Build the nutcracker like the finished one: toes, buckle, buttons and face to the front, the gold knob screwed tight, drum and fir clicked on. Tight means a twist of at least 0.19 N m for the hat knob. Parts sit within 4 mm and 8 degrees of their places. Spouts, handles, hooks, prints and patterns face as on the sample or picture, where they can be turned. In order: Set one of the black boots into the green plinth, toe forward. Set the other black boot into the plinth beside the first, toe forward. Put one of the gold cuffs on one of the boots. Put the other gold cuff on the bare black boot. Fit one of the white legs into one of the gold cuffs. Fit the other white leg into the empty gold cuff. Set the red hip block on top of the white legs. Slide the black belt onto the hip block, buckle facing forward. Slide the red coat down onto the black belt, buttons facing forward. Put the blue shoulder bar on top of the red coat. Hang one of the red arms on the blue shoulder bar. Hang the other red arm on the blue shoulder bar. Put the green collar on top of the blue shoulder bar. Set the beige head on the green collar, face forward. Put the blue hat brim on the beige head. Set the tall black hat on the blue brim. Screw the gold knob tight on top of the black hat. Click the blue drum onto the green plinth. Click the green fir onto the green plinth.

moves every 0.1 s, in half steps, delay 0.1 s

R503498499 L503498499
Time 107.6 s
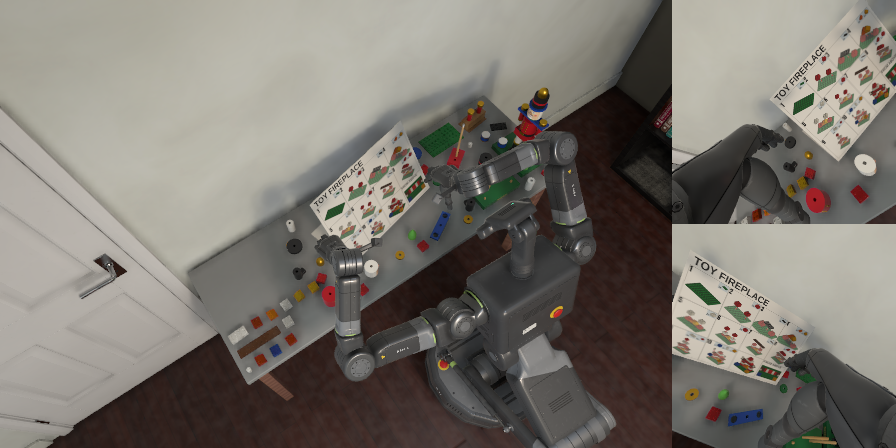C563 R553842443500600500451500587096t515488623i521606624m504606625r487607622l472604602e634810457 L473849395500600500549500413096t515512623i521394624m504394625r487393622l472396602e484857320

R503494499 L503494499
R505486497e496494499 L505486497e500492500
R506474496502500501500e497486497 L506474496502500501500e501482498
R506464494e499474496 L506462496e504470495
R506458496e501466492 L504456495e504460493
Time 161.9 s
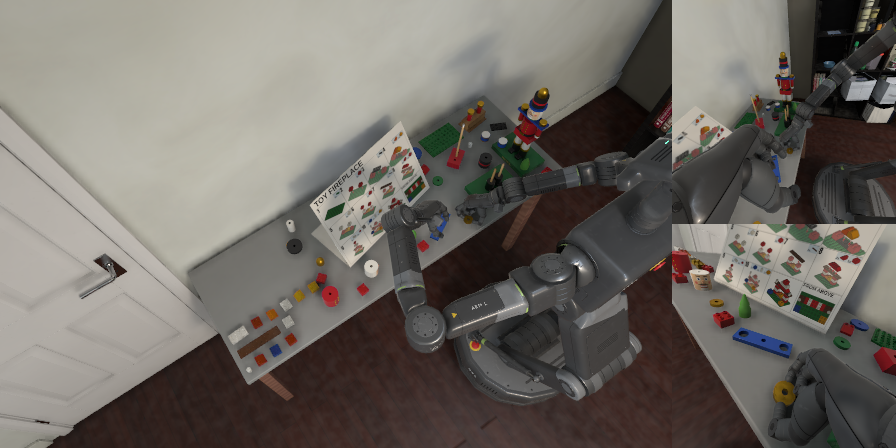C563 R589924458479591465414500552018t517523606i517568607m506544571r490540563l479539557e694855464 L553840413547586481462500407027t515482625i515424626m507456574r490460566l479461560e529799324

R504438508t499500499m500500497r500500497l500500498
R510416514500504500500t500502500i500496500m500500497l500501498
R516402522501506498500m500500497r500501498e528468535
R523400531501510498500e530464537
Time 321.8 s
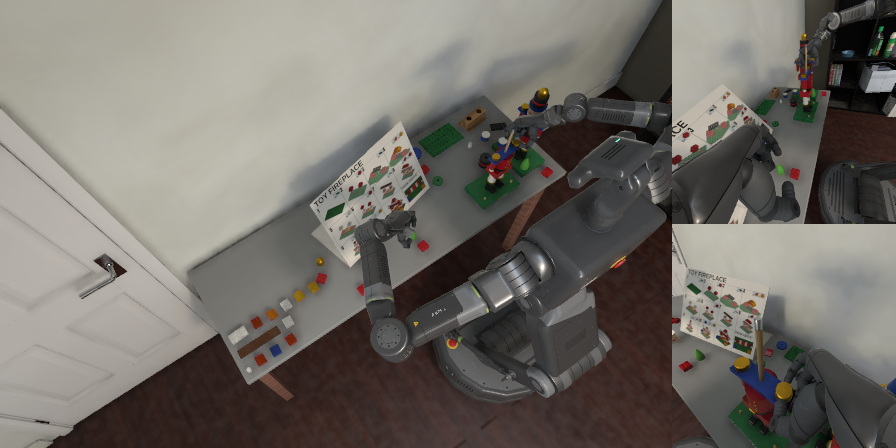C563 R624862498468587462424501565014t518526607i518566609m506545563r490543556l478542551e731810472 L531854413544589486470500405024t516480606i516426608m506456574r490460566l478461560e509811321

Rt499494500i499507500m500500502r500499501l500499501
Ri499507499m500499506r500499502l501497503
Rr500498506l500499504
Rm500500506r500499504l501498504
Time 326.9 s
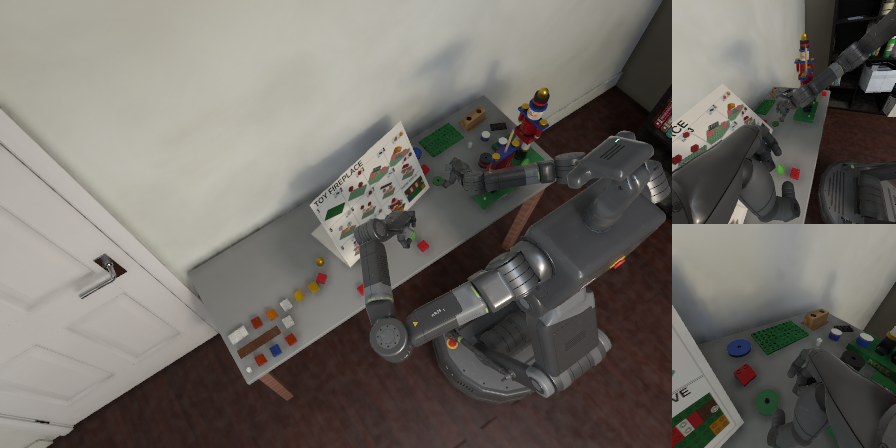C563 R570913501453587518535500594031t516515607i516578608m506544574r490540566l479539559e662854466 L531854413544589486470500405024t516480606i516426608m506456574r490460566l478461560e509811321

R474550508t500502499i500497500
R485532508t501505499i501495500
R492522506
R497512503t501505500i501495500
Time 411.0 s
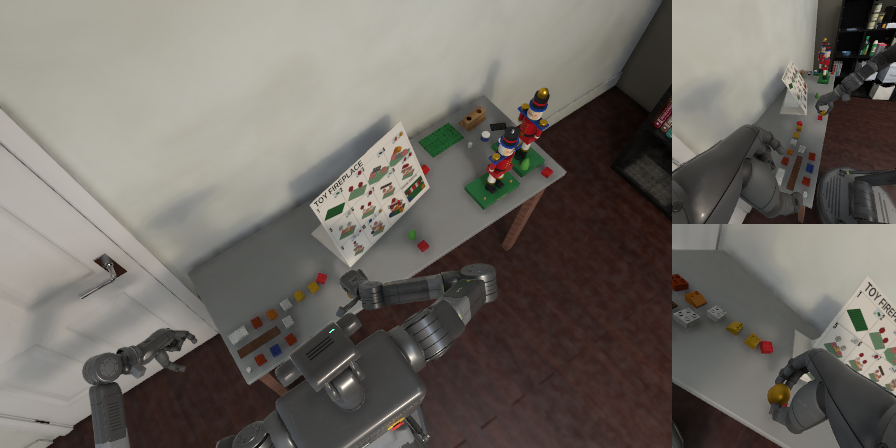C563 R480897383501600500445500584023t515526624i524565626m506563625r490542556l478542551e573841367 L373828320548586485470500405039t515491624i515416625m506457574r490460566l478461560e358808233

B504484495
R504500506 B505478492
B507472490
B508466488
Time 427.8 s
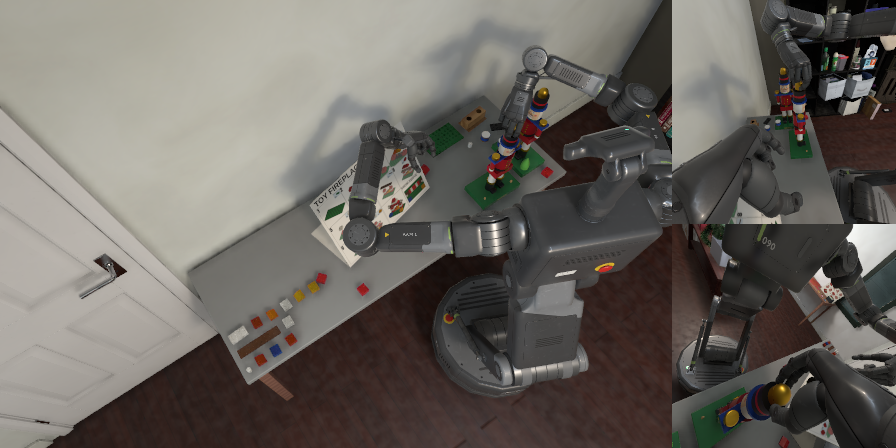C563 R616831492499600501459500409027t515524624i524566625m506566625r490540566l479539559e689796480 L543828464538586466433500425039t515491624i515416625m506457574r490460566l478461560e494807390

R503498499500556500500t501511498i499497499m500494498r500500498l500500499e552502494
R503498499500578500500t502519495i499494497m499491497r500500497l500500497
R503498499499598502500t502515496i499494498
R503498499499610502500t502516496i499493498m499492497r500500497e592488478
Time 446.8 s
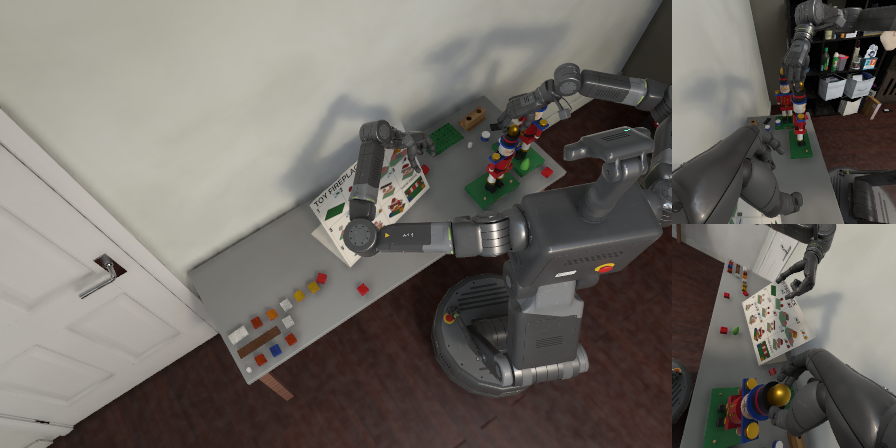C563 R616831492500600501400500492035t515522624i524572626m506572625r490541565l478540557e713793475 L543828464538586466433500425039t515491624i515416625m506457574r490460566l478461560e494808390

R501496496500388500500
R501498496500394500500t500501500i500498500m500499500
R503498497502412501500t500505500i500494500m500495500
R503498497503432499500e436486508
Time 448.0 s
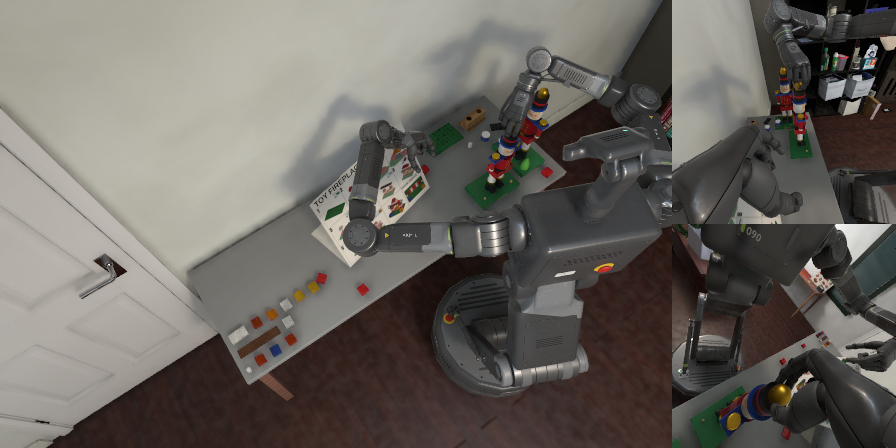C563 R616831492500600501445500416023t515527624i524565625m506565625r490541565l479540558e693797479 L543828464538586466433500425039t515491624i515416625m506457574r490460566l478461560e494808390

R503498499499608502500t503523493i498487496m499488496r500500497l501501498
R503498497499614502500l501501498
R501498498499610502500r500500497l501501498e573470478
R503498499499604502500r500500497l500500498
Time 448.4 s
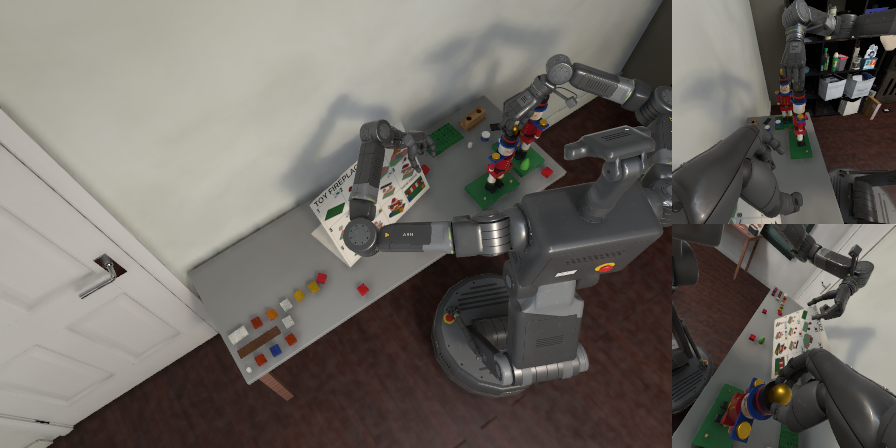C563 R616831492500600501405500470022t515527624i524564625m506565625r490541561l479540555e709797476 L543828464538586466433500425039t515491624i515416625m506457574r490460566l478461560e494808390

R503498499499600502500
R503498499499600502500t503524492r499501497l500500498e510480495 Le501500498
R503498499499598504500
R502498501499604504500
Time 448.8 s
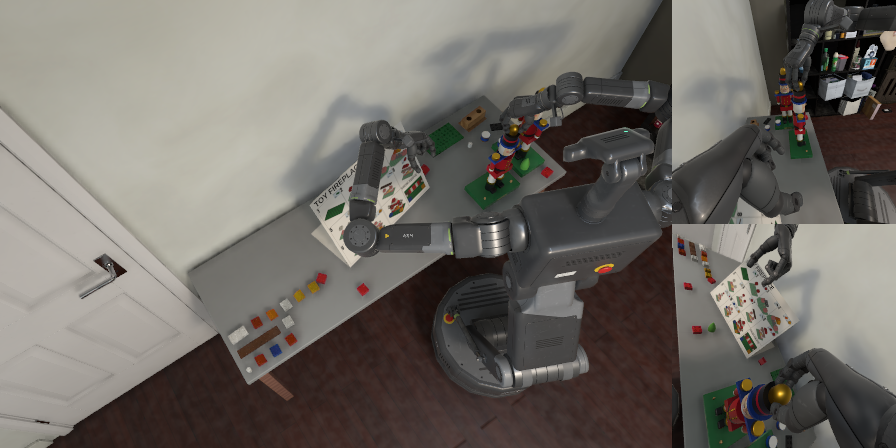C563 R616831492500600501407500537022t515527624i524564625m506564625r490541558l479541553e716790474 L543828464538586466433500425039t515491624i515416625m506457574r490460566l478461560e494809391

R502498501499610502500r500501499l500501499
R500498500499610502500
R503496499499606502500
R503496499500590500500t504523492r500501499e416484518
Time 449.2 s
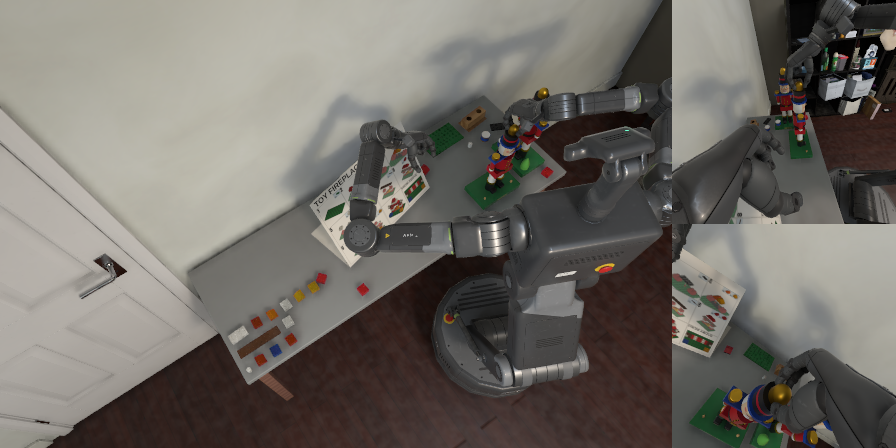C563 R616831492499600501453499588022t515527624i524564625m506564625r490542557l478542552e707788477 L543828464538586466433500425039t515491624i515416625m506457574r490460566l478461560e494809391

R503496499500570500500
R503496499498548499500e449484506
R504498499498532499500e470480503
R505496497500516500500
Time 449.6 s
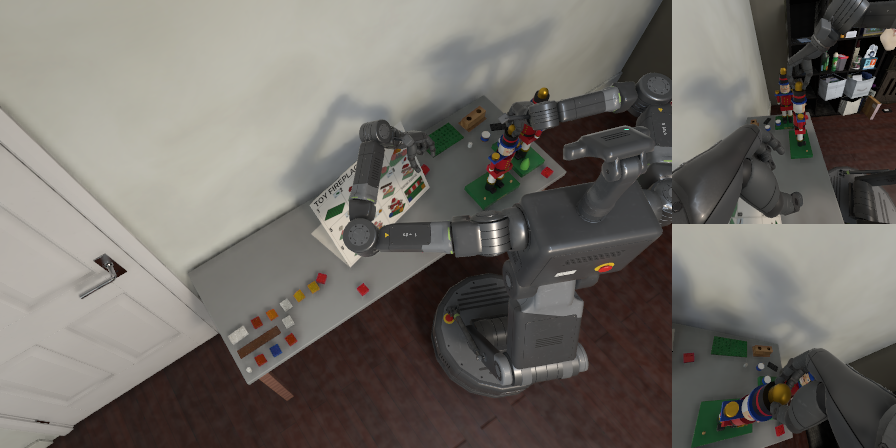C563 R616831492499600501502499600022t516528624i524564625m506564625r490542556l478542551e695786479 L543828464538586466433500425039t515491624i515416625m506457574r490460566l478461560e494808391

hold
hold
hold
R501496498500498500500t501513497i498492498m500494498
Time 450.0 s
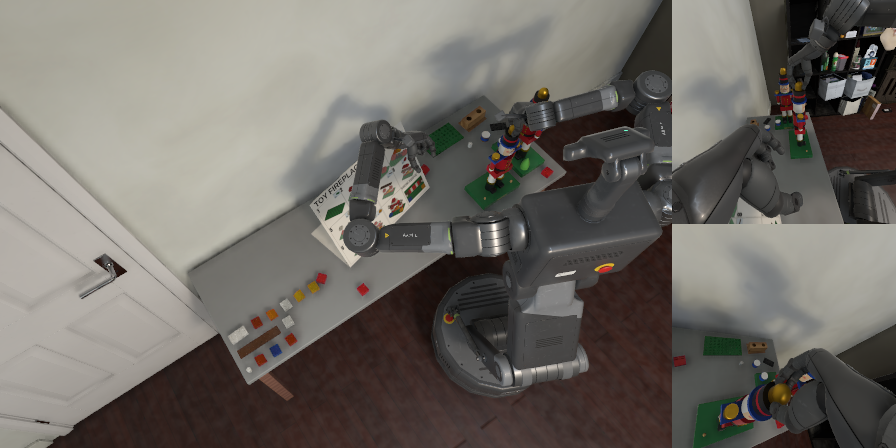C563 R616831492499600501509499600022t516527624i524564625m506564625r490542556l478542551e693783479 L543828464538586466433500425039t515491624i515416625m506457574r490460566l478461560e494809391

R501496498500496500500t500501500i500499500m500499500
R501498498500492500500t500499500i500501500m500501500
R503498499500484500500t500499500i500502500m500502500
R503498499500464500500t500499500i500502500m500502500
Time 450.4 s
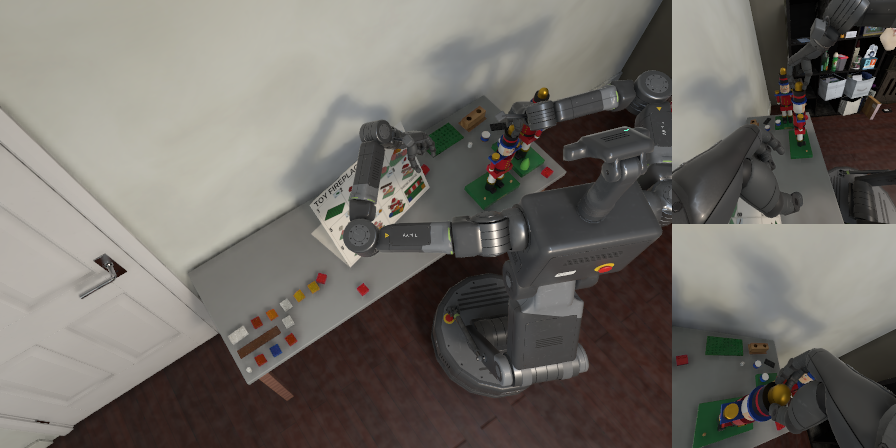C563 R616831492499600501505499600026t516525624i524566626m505566625r490542556l478542551e693783479 L543828464538586466433500425039t515491624i515416625m506457574r490460566l478461560e494809391

R503498499500442500500t500498500i500503500m500503500
R503498497500416500500t500495500i500505500m500506500r500498502l500499502
R505500497500398500500t499496500r500498506l500499503e587516478
R505498497500392500500m501503500r500500505
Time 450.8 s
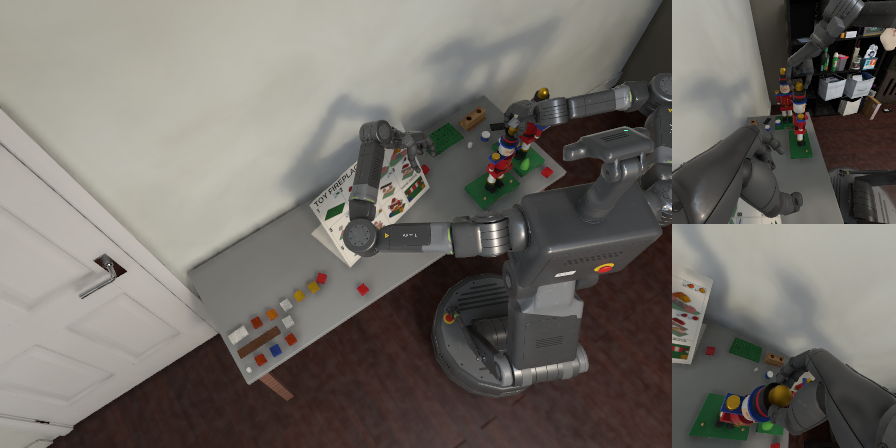C563 R615831492499600501463499593033t516522624i524570626m505570625r490541557l478541552e703785478 L543828464538586466433500425039t515491624i515416625m506457574r490460566l478461560e494809391

R503498499502394501500t499500500r500499504l501498505e564502477
R501498498502398501500r500500502
R501498498502402501500t500501500r500500502l500500503
R501498498500404500500t500501500r500500502l500500502
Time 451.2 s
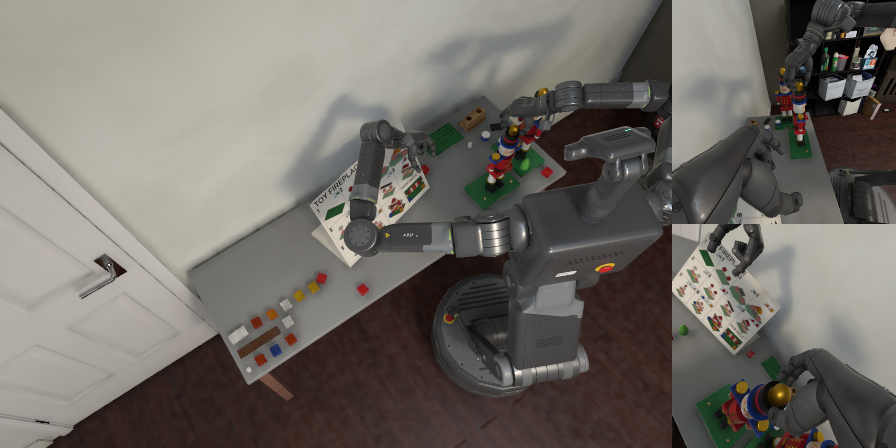C563 R616831492500600501412499547036t515521624i524572626m506572625r490540562l479539557e715786474 L543828464538586466433500425039t515491624i515416625m506457574r490460566l478461560e494809391

R503498499500404500500r500500502l500500502
R503498499500400500500r500500502
R503498499500394500500r500500502
R503498497500388500500
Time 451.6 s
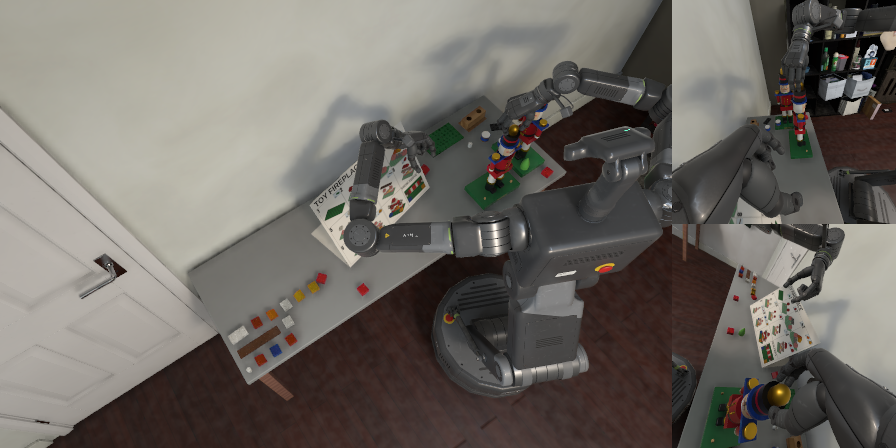C563 R616831492500600501401500484035t515522624i524572626m506572625r490541565l479539559e714792475 L543828464538586466433500425039t515491624i515416625m506457574r490460566l478461560e494809390

R501498496502388501500
R501498496502394501500t500502500i499497500m500498500
R503498497502414501500t500505500i499493500m500495500
R505498497501434498500t500505500m500495500
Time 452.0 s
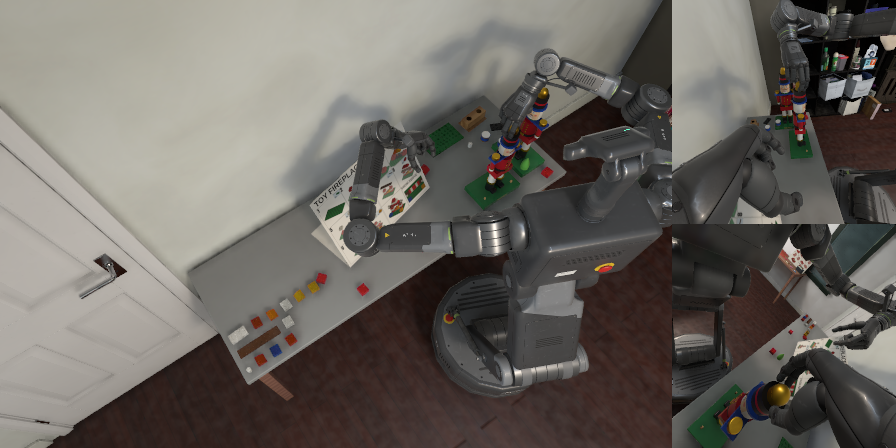C563 R615831492499600501437500422033t515522624i524570626m506571625r490540566l479539559e698797479 L543828464538586466433500425039t515491624i515416625m506457574r490460566l478461560e494809390

R505498497501456498500t500505500i500493500m500495500
R503498497503472499500t499499500i500498500m500495500
R503498499502494501500m500495500
R503498499500510500500m500497500
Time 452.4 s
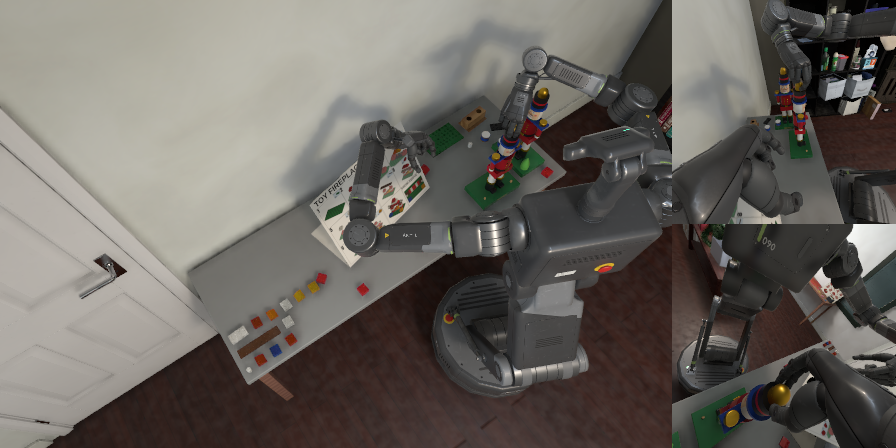C563 R616831492499600501461500408027t515524625i524565626m506565626r490540566l479539559e689796480 L543828464538586466433500425039t515491624i515416625m506457574r490460566l478461560e494809390

R503500499500530500500t500512498i500493499m500498499e526500498
R503500499500548500500t502520495i499490497m499495497r500500497l501500497
R504498499500574500500
R503498499499594502500t503519495i498490497m499493497e583498485
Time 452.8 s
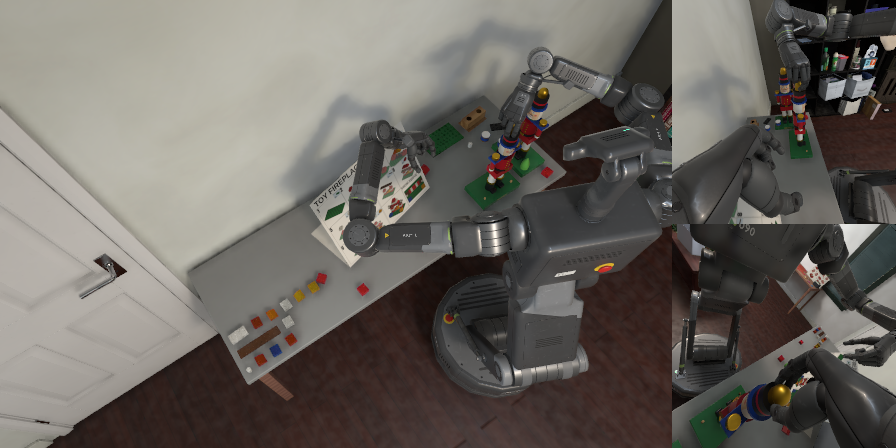C563 R616831492500600501441500420023t514526624i524564626m506564625r490541564l479539558e693796479 L543828464538586466433500425039t515491624i515416625m506457574r490460566l478461560e494809391

R503498499499608502500t503519495i498489497m500492497r500500497l501500497
R503498499499612502500t503521494i498487496m500491497
R503498499499610502500t503524492i498486495m500490496r500500497
R501498498499602502500t503525492i498485495r500500497l500500498e548462482
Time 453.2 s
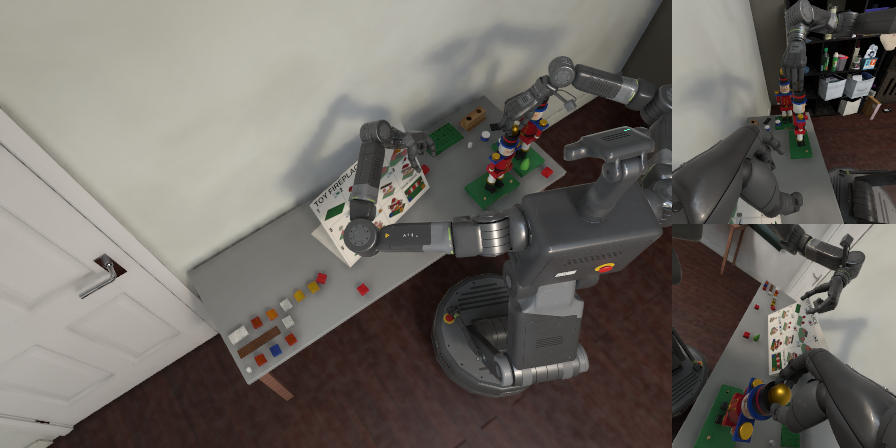C563 R616831492500600501402500479023t515526624i524564626m506564625r490540561l480539555e710795476 L543828464538586466433500425039t515491624i515416625m506457574r490460566l478461560e494809390

R503498499499596502500m500490496l500500498
R503498499499594502500t504524492r500501497e512474496
R503498499499594502500i497486495l500501498
R503498499499600502500
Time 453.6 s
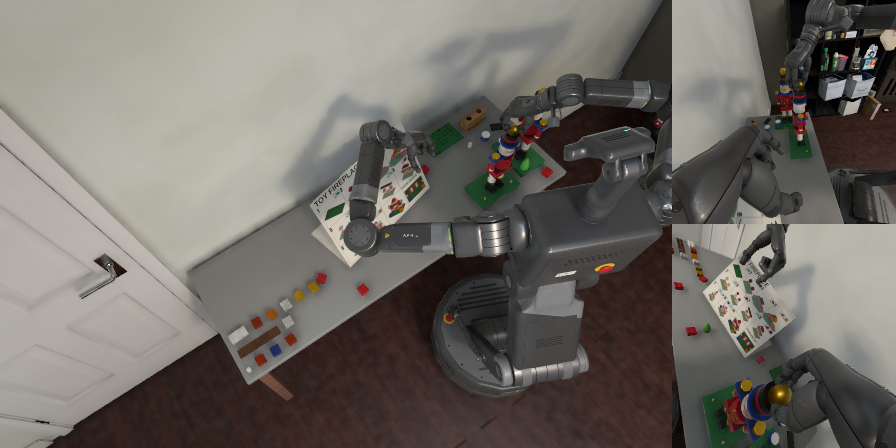C563 R616831492500600501409499542022t515527624i525563626m506564625r491541558l479539553e717789473 L543828464538586466433500425039t515491624i515416625m506457574r490460566l478461560e494809391

R503498499499604502500
R503496499500608500500r499501499l500501499
R502496501500606500500e412480523
R502496501500596500500
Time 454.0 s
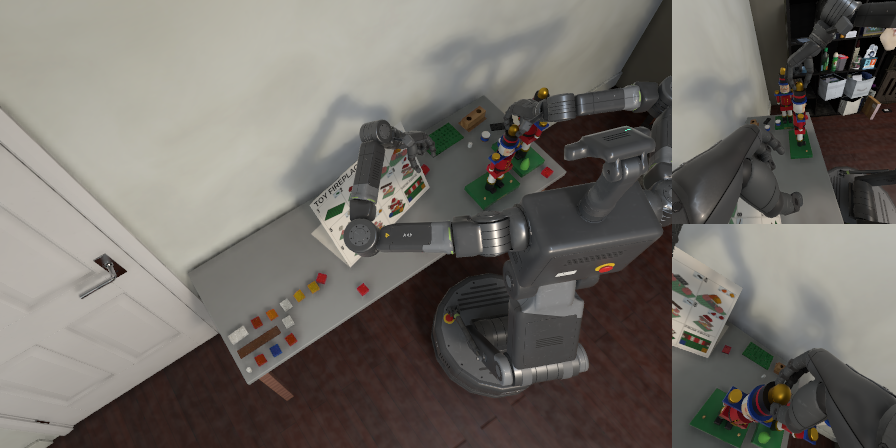C563 R616831492499600501456499590022t515527624i524564626m506564625r490542556l479541551e709786476 L543828464538586466433500425039t515491624i515416625m506457574r490460566l478461560e494809390

R503496499500578500500
R503496497500554500500e449490508
R503496497500536500500
R504496499500520500500
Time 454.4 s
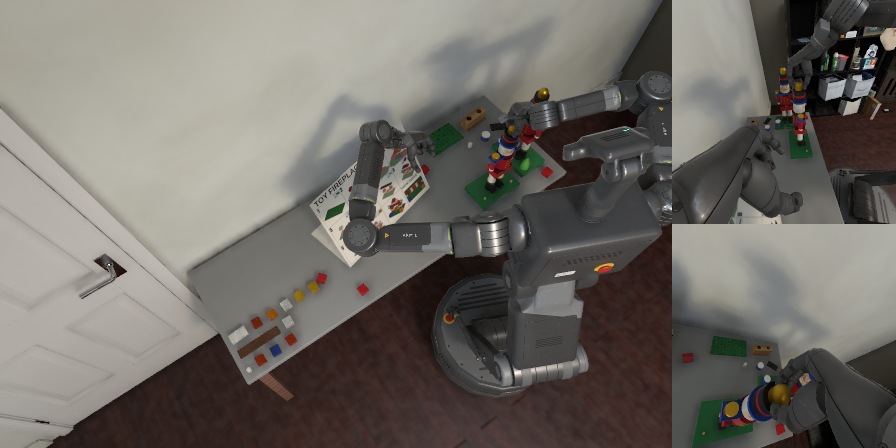C563 R616831492499600501502499600022t515527624i524564626m506564625r490542556l478541551e695784479 L543828464538586466433500425039t515491624i515416625m506457574r490460566l478461560e494809391

R503496499
hold
hold
Rt504523493r500501500l500501500 L506498500498498499500i500499500
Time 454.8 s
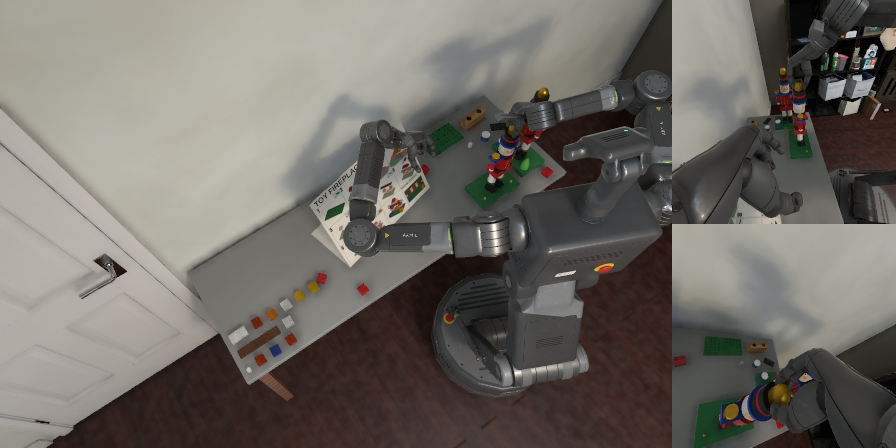C563 R616831492499600501509499600022t515527624i524564626m506564625r490542556l478541551e693783479 L543828464538586466433500425039t515491624i515416625m506457574r490460566l478461560e494809391

R503496499500498500500t502511497i499493498m500495498 L527504513491492491500t500502500i500498500
R503496499500496500500t499500500i500501500m500500501r500499500l500499500 L549510529484486480500
R503498499500492500500t500499500m500501500r500499500l500499500 L566516541480482472500
R503498499500484500500t500499500i500502500m500502500 L570516544478480470500e519538538
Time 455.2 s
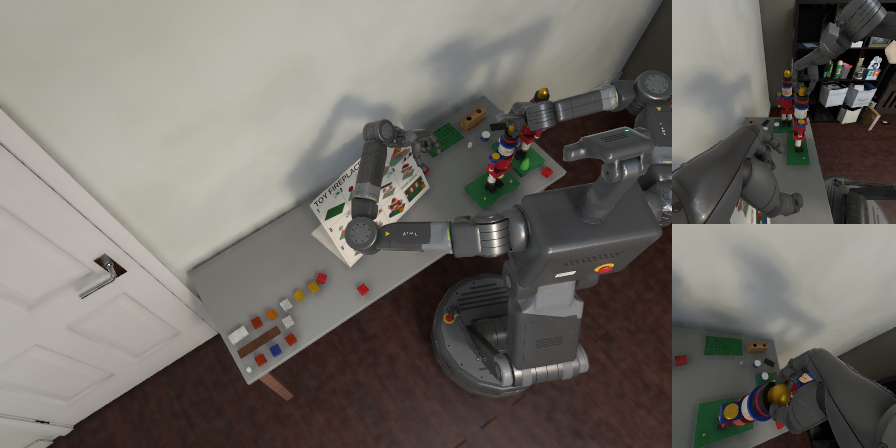C563 R616831492499600501507499600025t515525625i524565626m506565626r490542556l478541551e693783479 L549830467547580463438500422042t515492624i515415625m506457574r490460566l478461560e495812394

R503498497500464500500t500499500i500502500m500502500 L572518545478480470500
R503498497500442500500t500497500i500503500m500504500 L572516543480480470500
R503498497500416500500t499495500i500506500m500507500r500500503l501499502 L573518541481480468500
R503498497500400500500t500496500r500499504l501499505e583514479 L573518541482478467500
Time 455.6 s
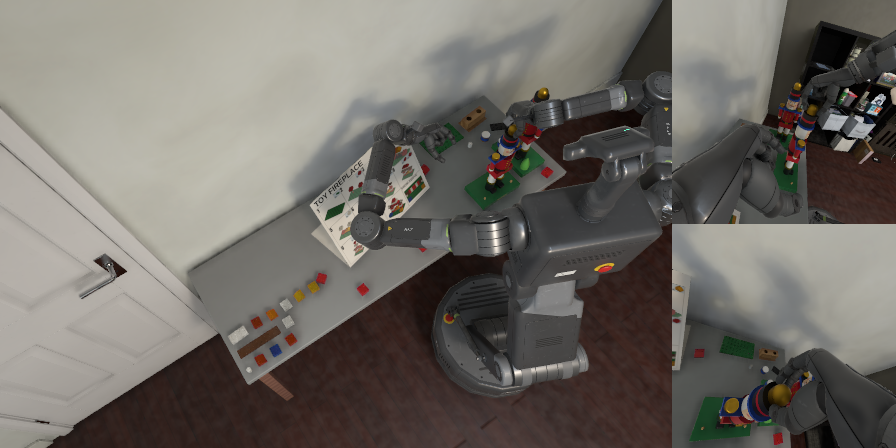C563 R616831492499600501479499598030t515523625i524568626m506568625r490541556l478541551e699784478 L564833476567563460449500414042t515492624i515414625m506457574r490460566l478461560e499820401

R503498497502392501500t500499500m500503500r500499507l501499504 L569518540484478467500
R503498499502394501500t500501500e564506477 L564516536485480470500
R501498498502398501500i500500499r500500504l500500502 L561516533487482470500
R501498498500404500500r500500502 L559516532489484471500
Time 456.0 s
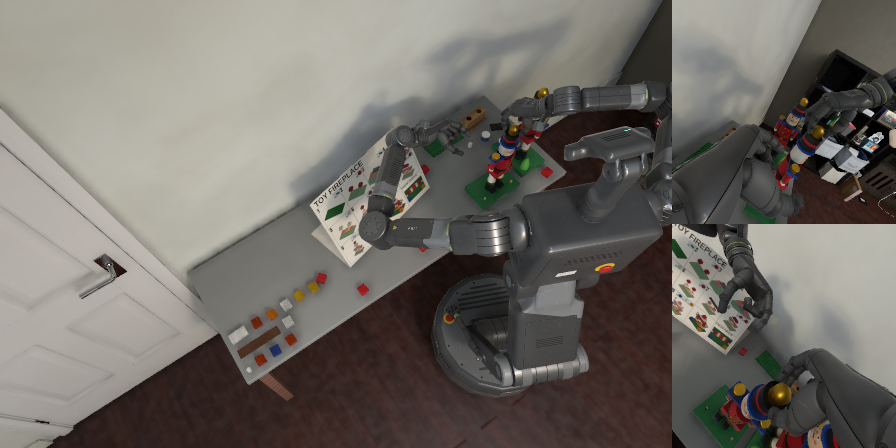C563 R616831492500600501420499560037t515521625i524572626m506572625r490540563l479540555e714786474 L577836485584541464461500408042t515492624i515414625m506457574r490460566l478461560e505830406

R501498498500406500500r500500502l500500502 L557516532490484472500
R502498501500404500500r500500502l500500502 L559516532490482472500
R501498498500400500500e464552513 L561516533490482472500e539544509
R501498496500394500500l500500502 L556514529492484474500e539540509
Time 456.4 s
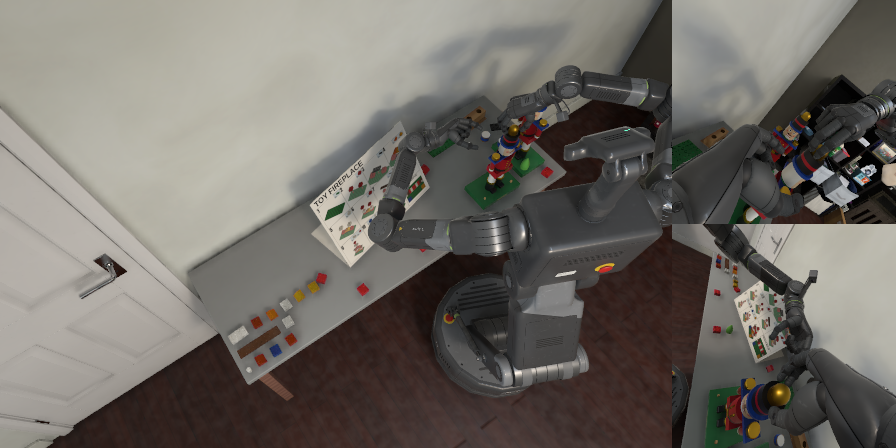C563 R616831492500600501400500501036t515521625i524572625m506572625r490540565l478539558e715790474 L589838492594521472471500404042t515492624i515414625m506457574r490460566l478461560e512839408

R501500496502388501500l501500501 L549512525495486477500e538538506
R501498496502390501500 L531506515497490484500
R501498496502394501500t500502500i500499500m500498500l501500501 L515502505
R501496496503412499500t500506500i500496500m500495500
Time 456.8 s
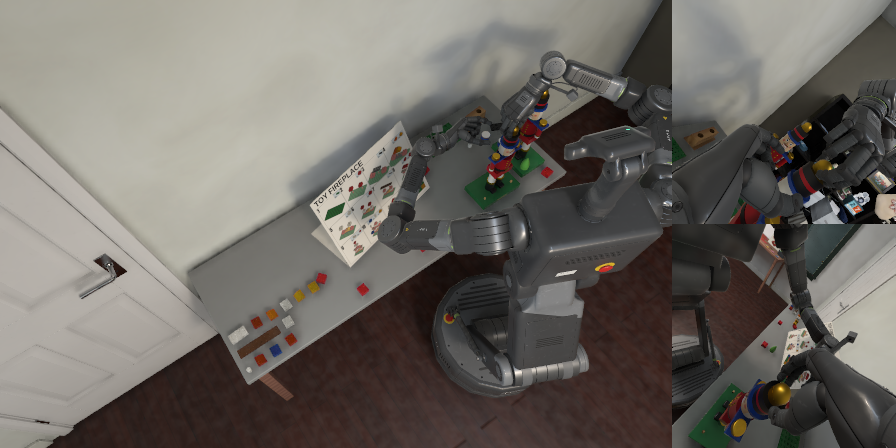C563 R616831492499600501425499434036t515521625i524572625m506572625r490540566l479539559e702797478 L597840497598507479479500402042t515492624i515414625m506457574r490460566l478461560e519846410

R501498496501434498500m500495500 L501498496
R501498498501458498500t500505500i500496500m500495500
R503498499500474500500t499500500i500496501m500495500
R503498499502494501500m500499500
